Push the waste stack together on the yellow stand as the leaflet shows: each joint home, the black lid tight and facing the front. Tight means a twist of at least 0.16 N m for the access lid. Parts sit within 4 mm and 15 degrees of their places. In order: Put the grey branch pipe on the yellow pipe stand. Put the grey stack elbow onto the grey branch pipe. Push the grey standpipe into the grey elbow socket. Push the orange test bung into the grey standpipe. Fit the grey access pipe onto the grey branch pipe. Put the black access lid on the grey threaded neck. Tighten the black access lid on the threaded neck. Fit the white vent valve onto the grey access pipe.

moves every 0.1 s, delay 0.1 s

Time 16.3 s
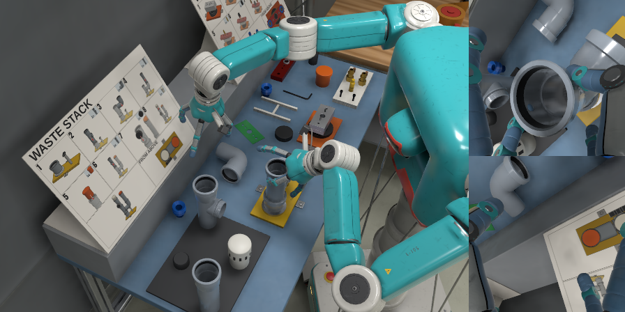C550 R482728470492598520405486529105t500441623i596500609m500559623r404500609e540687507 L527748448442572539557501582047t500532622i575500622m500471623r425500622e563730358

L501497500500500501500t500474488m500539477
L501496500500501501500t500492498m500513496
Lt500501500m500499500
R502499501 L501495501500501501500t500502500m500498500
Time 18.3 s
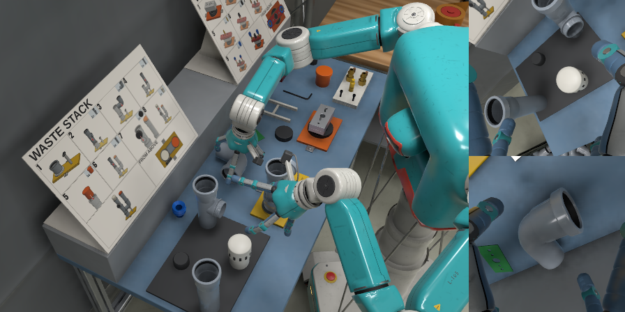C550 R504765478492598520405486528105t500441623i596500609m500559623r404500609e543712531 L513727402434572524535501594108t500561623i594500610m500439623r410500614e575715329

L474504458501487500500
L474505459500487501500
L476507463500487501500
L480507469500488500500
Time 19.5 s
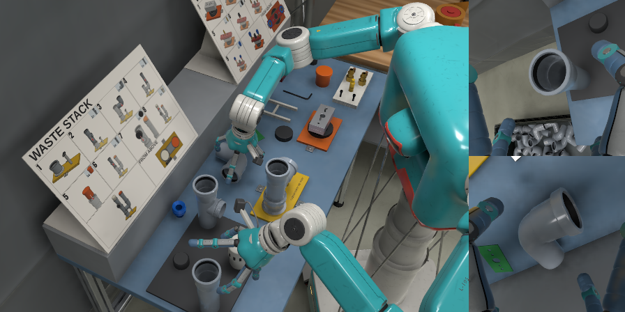C550 R504766478492598520405486528105t500441623i596500609m500559623r404500609e543712531 L495733375430572502502500600108t500561623i594500611m500439623r410500614e581715324

R498531508t500512500m500488500
R498530507501501500500t500509500m500488500
R499523506t500505500m500488500
R499513504t500503500m500488500
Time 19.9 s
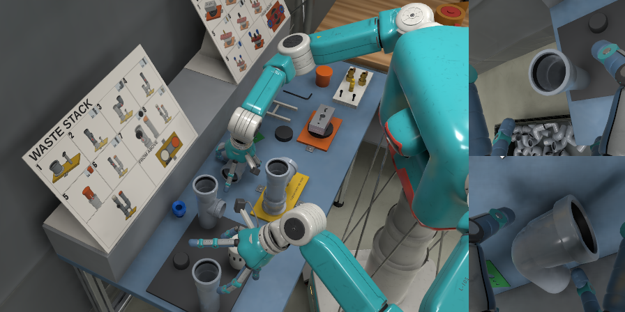C550 R503779482492597523406485530080t500453623i596500609m500546623r404500609e545718531 L495733375430572502502500600108t500561623i594500611m500439623r410500614e581715324

R500505502t500504500m500488500
R501501500t500506500m500488500
Rt500511500m500488500
Rt500512500m500488500
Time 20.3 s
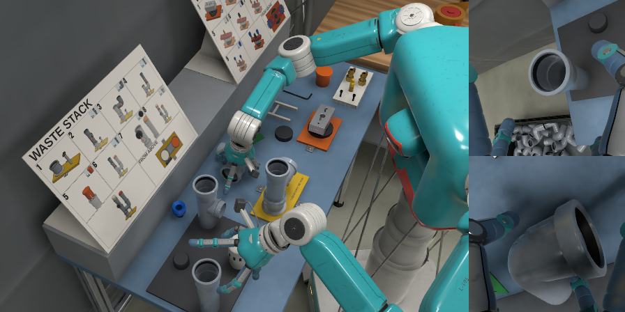C550 R502782482492597523406485530061t500458623i596500609m500533623r404500609e545720531 L495733375430571502502500600108t500561623i594500611m500439623r410500614e581715324

Rt500512500m500495500
Rt500507498m500490496
Rt500521492i498500502m500469484r502500502
Rt500532483i496500504m500454466r504500504
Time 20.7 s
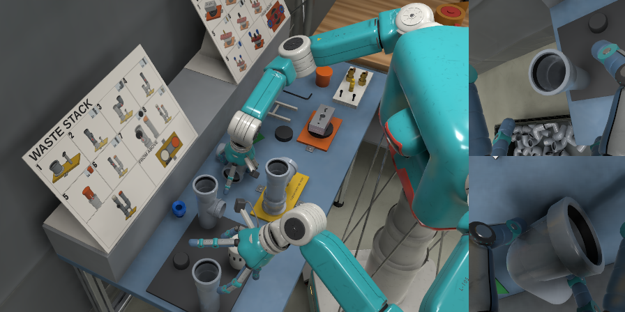C550 R503782482492597523406485530051t500465624i596500609m500529624r404500609e545720531 L495733375430571502502500600108t500561623i594500611m500439623r410500614e581715324

R501497500t500537479i493500506m500452461r507500506
R501492500t500537478m500452460
R501485500499499500500t500537479i494500504m500452461r506500504
R501482502498498499500i495500504r505500504e497490509
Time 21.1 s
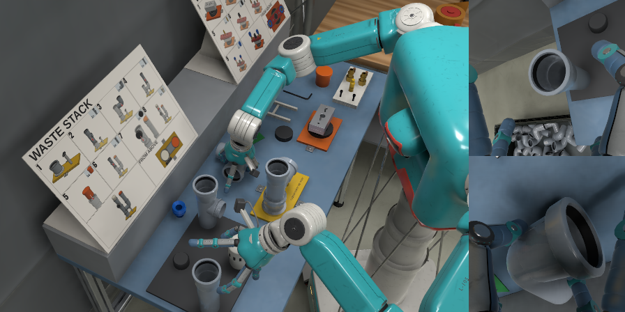C550 R503780482492597522406485530048t500467622i590500614m500528623r410500614e545720531 L495733375430572502502500600108t500561623i594500611m500439623r410500614e581715324

R503482503495496498500t500536480
R507484506491492497500i495500503r505500503
R510486509487489495500i497500502r503500502
R513487512485487494500
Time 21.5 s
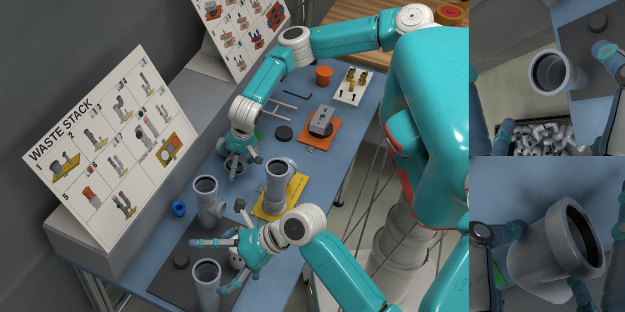C550 R504773484494599512403491522048t500467622i584500618m500528623r416500618e545717537 L495733375430572502502500600108t500561623i594500611m500439623r410500614e581715324

R514486512484487494500i498500501r502500501
R515486513483487494500
R516486513483487494500
R517486513484487495500i498500501r502500501
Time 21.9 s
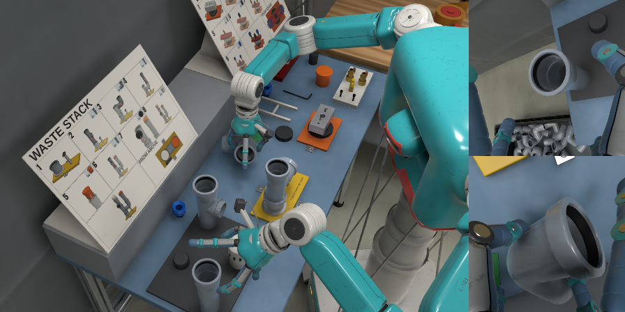C550 R510768489503599487400503504048t500467622i582500619m500528623r418500619e550717553 L495733375430571502502500600108t500561623i594500611m500439623r410500614e581715324

R518486513484486494500
R519486513484486494500
R519486512484487494500i498500501r502500501
R520485511484487494500
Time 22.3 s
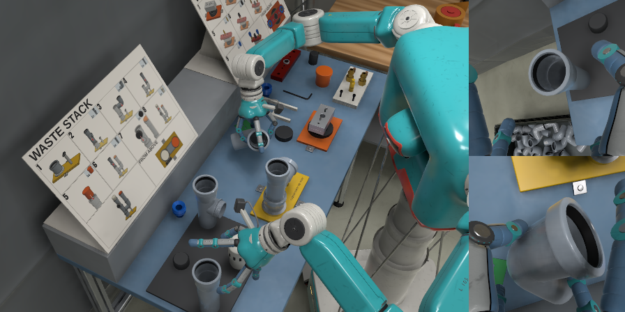C550 R518762493516592465402510482048t500467622i580500620m500528623r420500620e557719564 L495733375430572502502500600108t500561623i594500611m500439623r410500614e581715324

R521485510484486494500
R521485510484486494500
R522485509484487494500
R523485508484487494500
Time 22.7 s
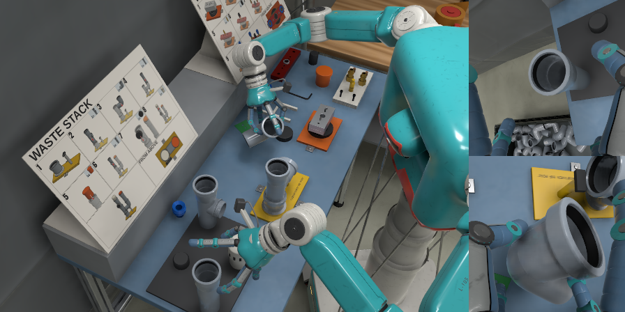C550 R527756497532580449409511461048t500467622i579500621m500528623r421500621e563721571 L495733375430572502502500600108t500561623i594500611m500439623r410500614e581715324

R524485506484486494500
R525486504484486494500
R525486501483486494500
R525487496483486494500
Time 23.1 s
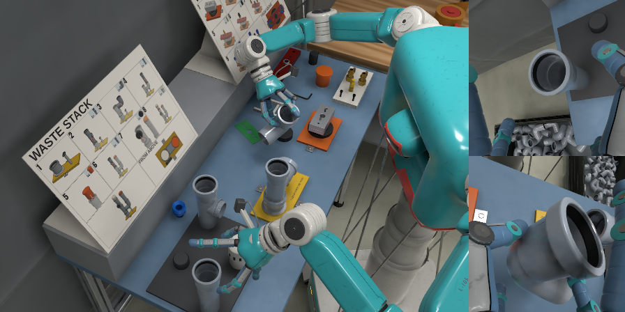C550 R538750499549562439419506441048t500467622i579500621m500528623r421500621e568724575 L495733375430572502502500600108t500561623i594500611m500439623r410500614e581715324

R523490492484486493500
R519494487484487494500
R514499483484487494500
R507503482486488494500
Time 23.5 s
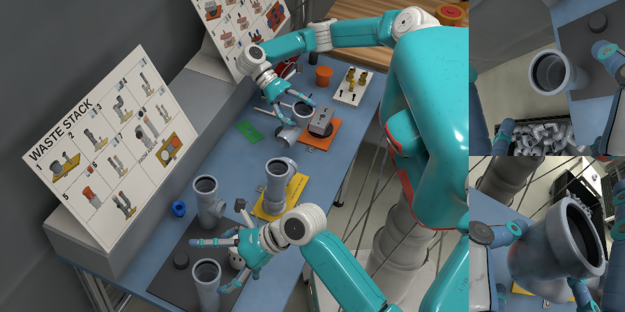C550 R547746495566542438433496426048t500467622i579500621m500528623r421500621e570731571 L495733375430571502502500600108t500561623i594500611m500439623r410500614e581715324

R502506484488489495500
R499506488490492497500
R499505492493494498500
R500502496496497499500
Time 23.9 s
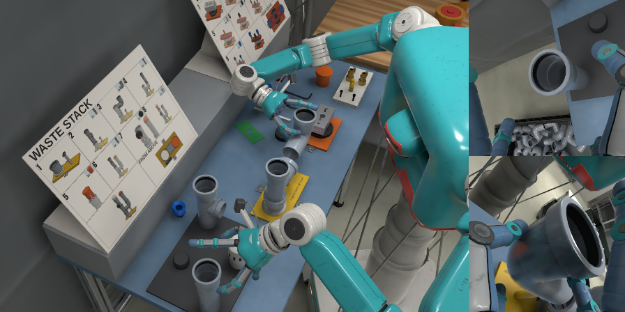C550 R548748489577527442444487418048t500467622i579500621m500528623r421500621e566737561 L495733375430572502502500600108t500561623i594500611m500439623r410500614e581715324

hold
hold
R498503497503499500500e495495497
R496507493505499499500e490491495
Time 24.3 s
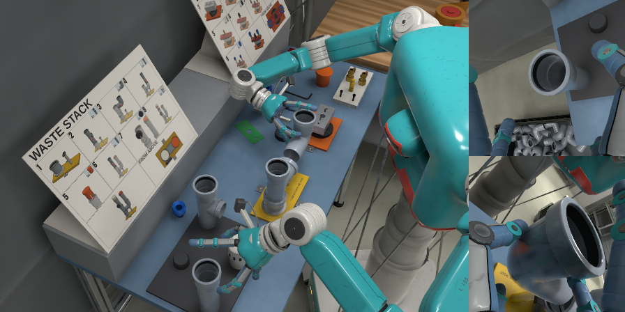C550 R548749488579525443445486418048t500467622i579500621m500528623r421500621e566738559 L495733375430571502502500600108t500561623i594500611m500439623r410500614e581715324

R495506491505499499500e489491494
R496504492504500500500e491493494
R497502492e494496494
R497500492
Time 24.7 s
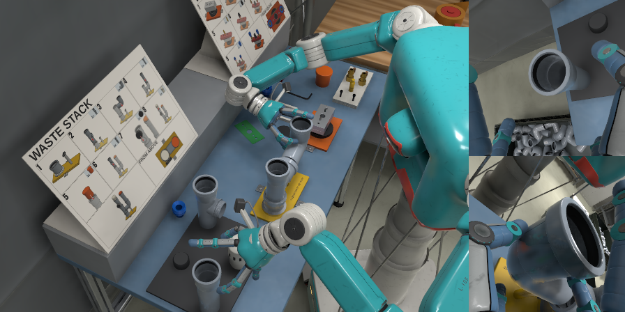C550 R545752485579528446446492416048t500467622i579500621m500528623r421500621e561734557 L495733375430571502502500600108t500561623i594500611m500439623r410500614e581715324

R497499491
R496499491
R498499494
hold
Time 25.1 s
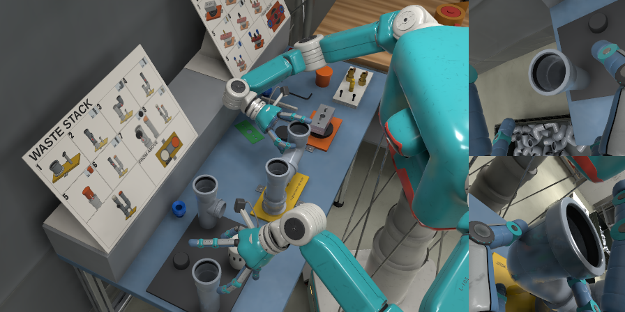C550 R544753481579528446446492416048t500467622i579500621m500528623r421500621e559734553 L495733375430572502502500600108t500561623i594500611m500439623r410500614e581715324

hold
R498499494
R496499488499500500500
R494499485
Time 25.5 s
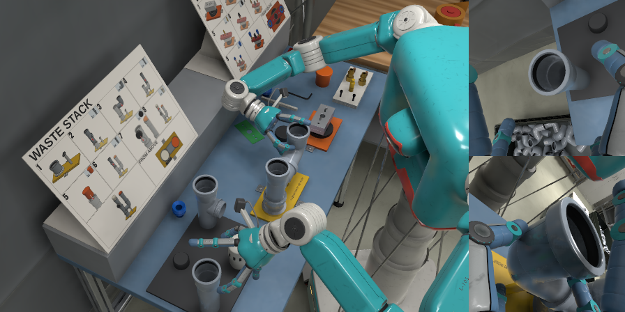C550 R543753479579528446446492416048t500467622i579500621m500528623r421500621e559734552 L495733375430571502502500600108t500561623i594500611m500439623r410500614e581715324

R494499486
R495499488
R497499491
R499498494
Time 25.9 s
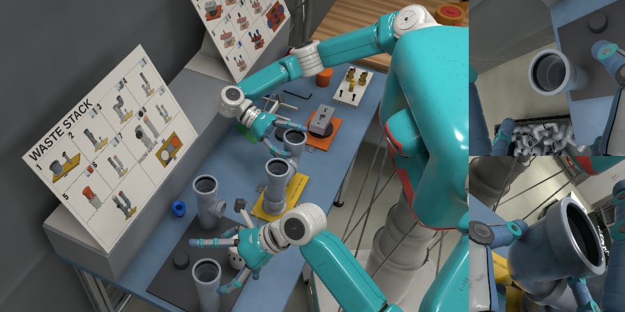C550 R540753474579528446446491416048t500467623i579500621m500528623r421500621e556734546 L495733375430571502502500600108t500561623i594500611m500439623r410500614e581715324

R499498497
hold
hold
R501499502499500500500
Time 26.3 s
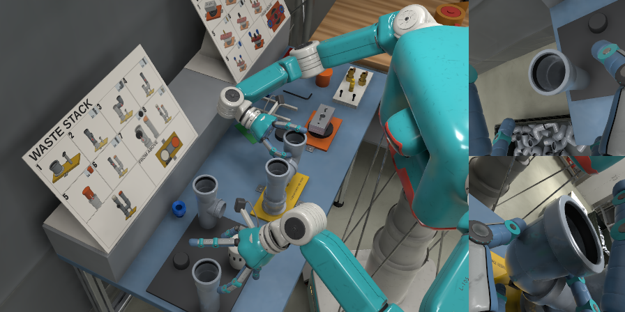C550 R540753473579528446446492416048t500465623i579500621m500526622r421500621e556734545 L495733375430571502502500600108t500561623i594500611m500439623r410500614e581715324

R502499505499500499500
hold
hold
R500499498
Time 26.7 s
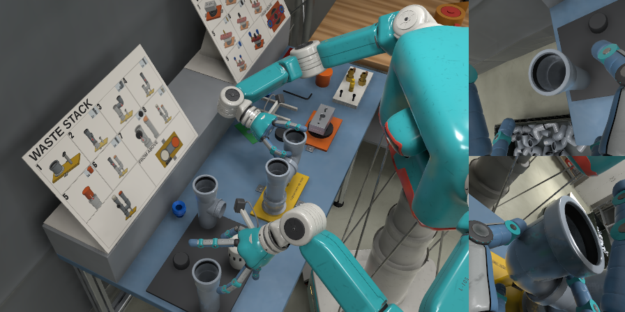C550 R540753474580526446446491416048t500466623i579500621m500527622r421500621e556734546 L495733375430572502502500600108t500561623i594500611m500439623r410500614e581715324

R498499495
R498499495
R500499498500500500500
hold
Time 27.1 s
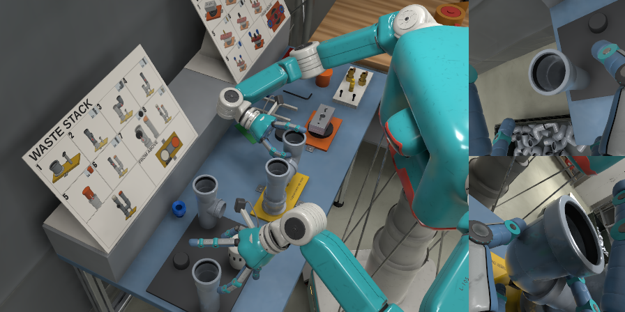C550 R540753473580526446446491416048t500465623i579500621m500526622r421500621e556734544 L495733375430571502502500600108t500561623i594500611m500439623r410500614e581715324

hold
R498499495
R496500492
R495500489
R495500487t500541478i498500501m500458465r502500501
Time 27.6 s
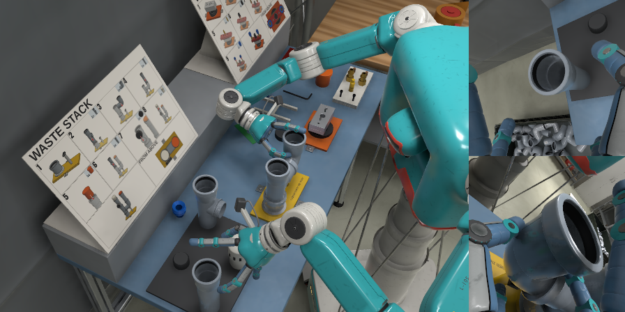C550 R539753473580526446446492416048t500463623i579500621m500523622r421500621e555734543 L496733375430571502502500600108t500561623i594500611m500439623r410500614e581715324

R494501487m500461468
R494501488t500547477m500463467
R495501490
R496501492
